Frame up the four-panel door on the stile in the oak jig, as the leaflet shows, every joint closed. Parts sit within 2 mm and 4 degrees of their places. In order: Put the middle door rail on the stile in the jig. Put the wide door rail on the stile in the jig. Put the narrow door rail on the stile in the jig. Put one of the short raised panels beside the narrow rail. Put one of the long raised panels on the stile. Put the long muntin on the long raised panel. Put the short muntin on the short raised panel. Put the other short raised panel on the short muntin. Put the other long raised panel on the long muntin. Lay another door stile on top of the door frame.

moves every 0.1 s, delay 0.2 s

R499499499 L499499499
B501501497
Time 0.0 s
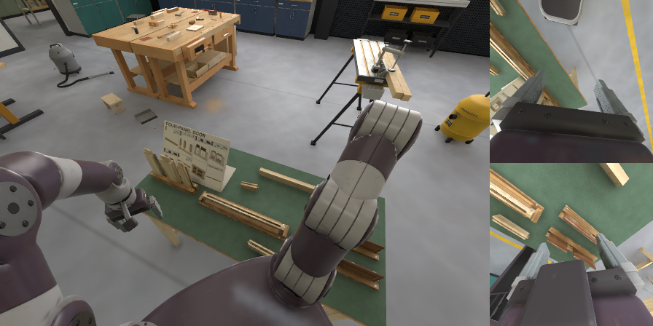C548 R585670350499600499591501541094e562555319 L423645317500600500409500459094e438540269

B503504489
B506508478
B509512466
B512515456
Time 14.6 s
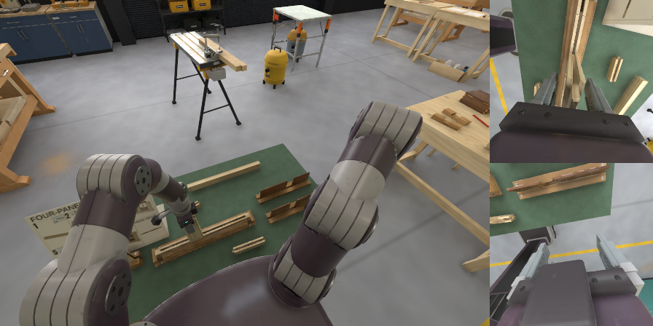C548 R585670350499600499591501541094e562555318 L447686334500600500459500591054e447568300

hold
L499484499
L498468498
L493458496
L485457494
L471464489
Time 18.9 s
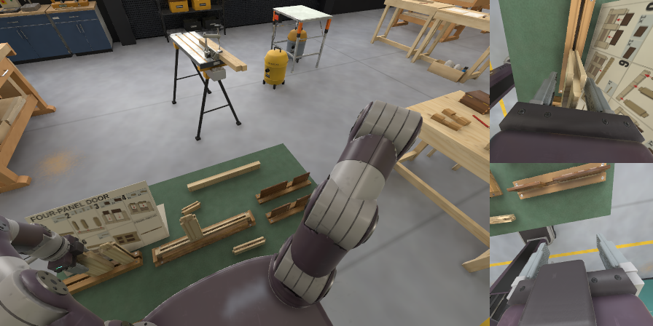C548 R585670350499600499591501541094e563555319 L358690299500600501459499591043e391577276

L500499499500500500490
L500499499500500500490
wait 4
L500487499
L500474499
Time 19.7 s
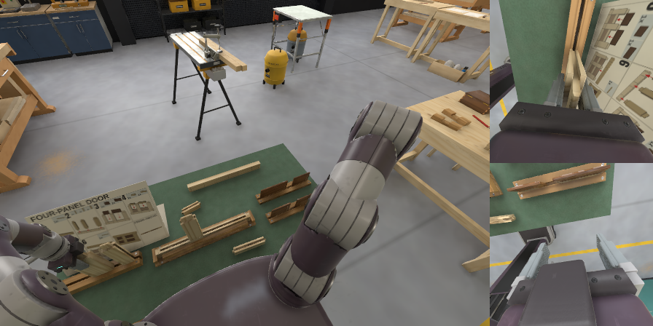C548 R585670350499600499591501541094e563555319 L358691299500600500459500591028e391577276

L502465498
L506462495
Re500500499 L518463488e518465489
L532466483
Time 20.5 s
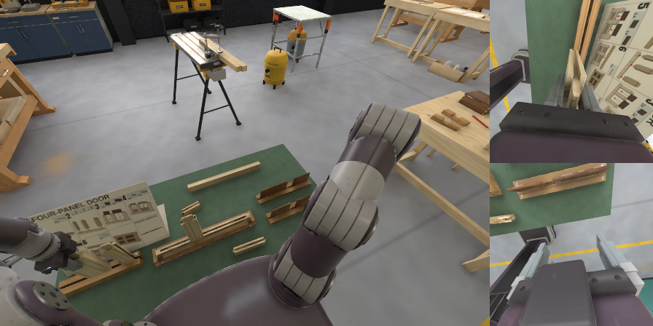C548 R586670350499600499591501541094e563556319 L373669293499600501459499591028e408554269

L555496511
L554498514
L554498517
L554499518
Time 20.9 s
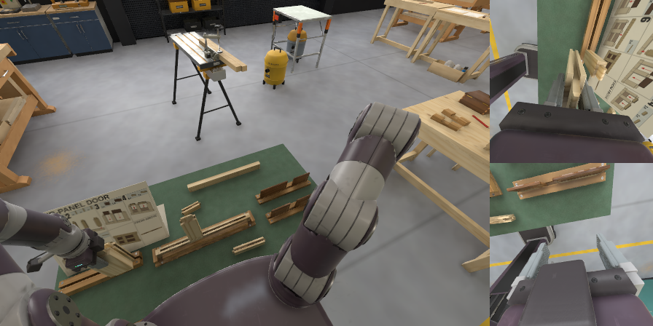C548 R585670350499600499591501541094e562555319 L395667297499600500459499591028e420549271

L553500520
L552501521
L552501522
L552501523
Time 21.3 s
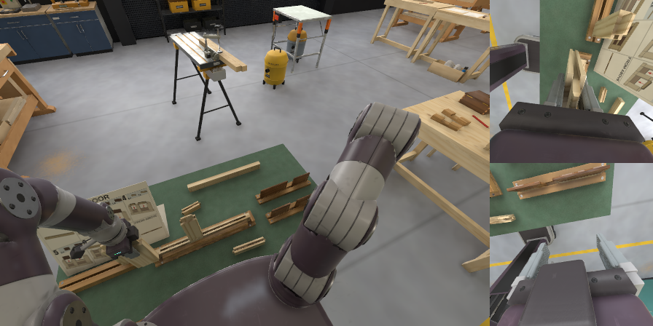C548 R585670350499600499591501541094e562555319 L414667304499600500459499591028e429548275

L551501523500501498500
L551502524
L551502524
L550502524
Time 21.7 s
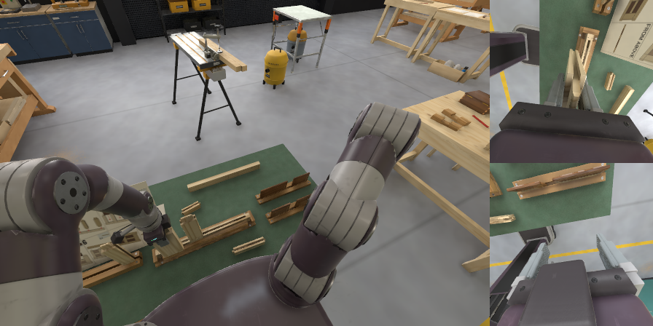C548 R585670350499600499591501541094e562555319 L438668315499600500459500591028e444550283

L550502525
L551502525
L551502524
L551503524
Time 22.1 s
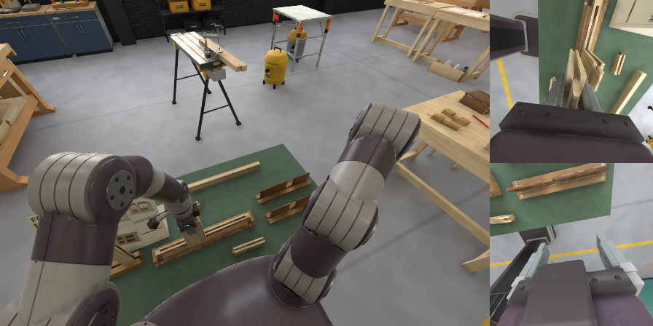C548 R585670350499600499591501541094e562555318 L459669326500600499459500591028e455555289

L551503524
L550503524
L548502522
L544502520
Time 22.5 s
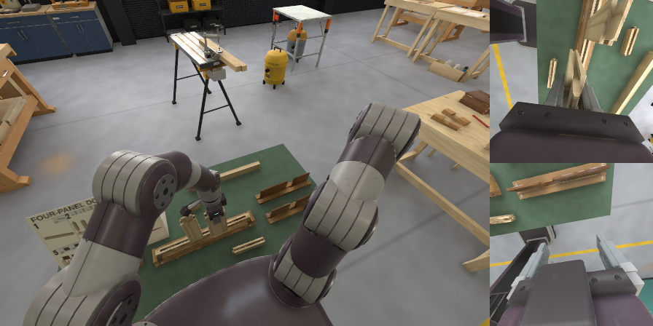C548 R585670350499600499591501541094e562555318 L480671336500600499459501591028e467562294

L536502516
L528502512
L516500506
L506499501501500500500
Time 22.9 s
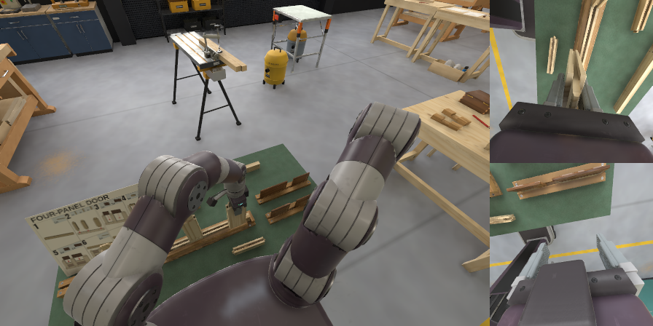C548 R585670350499600499591501541094e561555318 L497672344500600499460501591028e475569298

hold
hold
L496500510
L493502520
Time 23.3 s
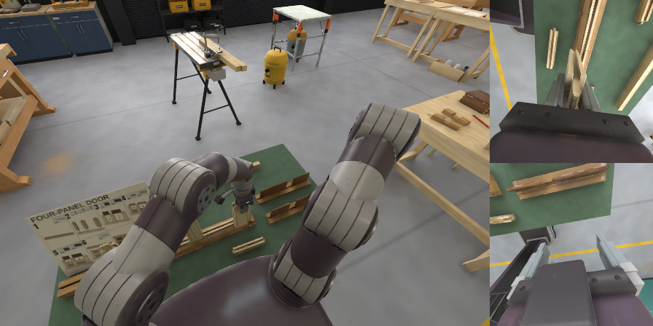C548 R585670350499600499591501541094e562555318 L500672345500600500459500591028e476570298

L492506523
L492509519
L495511511
L498512503
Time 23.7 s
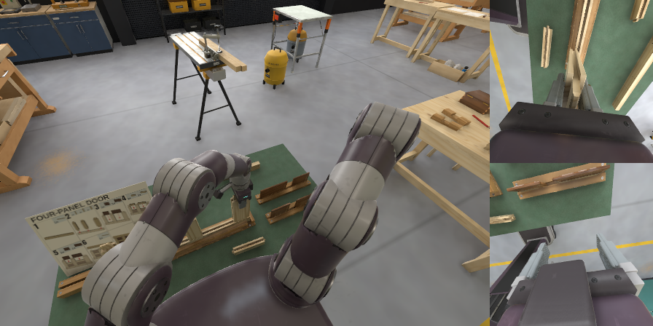C548 R585670350499600499591501541094e562555318 L498674352500600499459501591028e475574302

L499513499
L499513498
L499513499
L500513499
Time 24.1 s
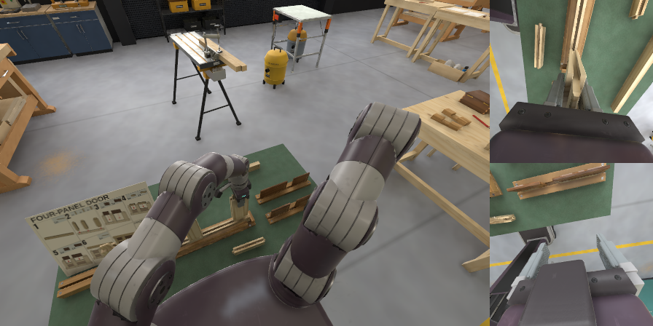C548 R585670350499600499591501541094e562555318 L496679355500600500459500591028e475579304

L500513499
L500512498
L500507498
hold
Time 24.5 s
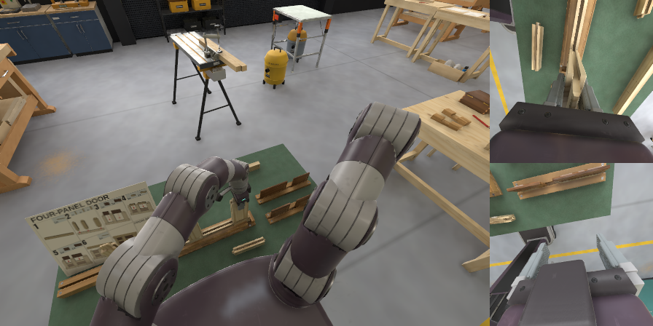C548 R585670350499600499591501541094e562555318 L496686355500600500459500591028e475584306

hold
hold
L500503499500501500526
L500501499
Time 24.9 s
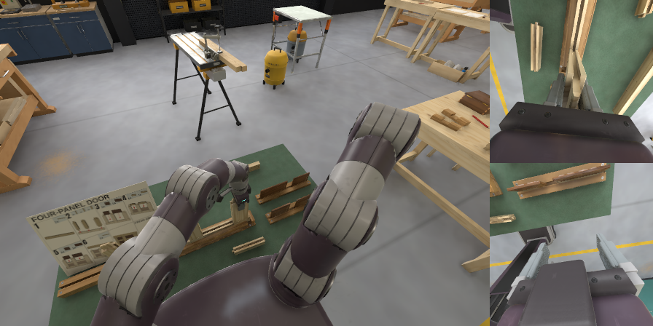C548 R585670351499600499591501541094e562555319 L497686356500600500459500591028e476585307

L499498499
hold
hold
hold
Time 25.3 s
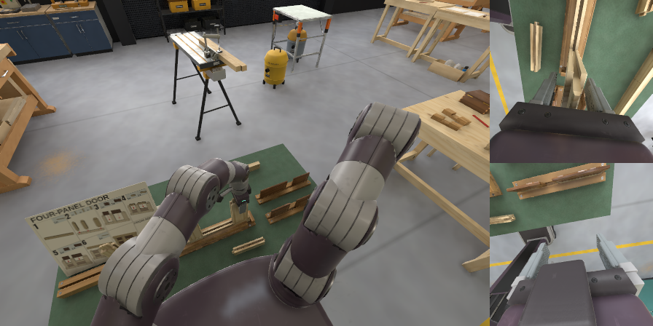C548 R585671350499600499591501541094e562555318 L496687355500600500460500592054e475585306

L500499499
hold
hold
hold
